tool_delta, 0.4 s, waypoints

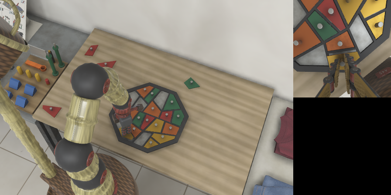R -111 1495 749, 0 100 0, 42 0 -91, 10. Base. Camera 1550, -1 85 53, 100 1 0

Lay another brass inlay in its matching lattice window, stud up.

R500500520500500500490
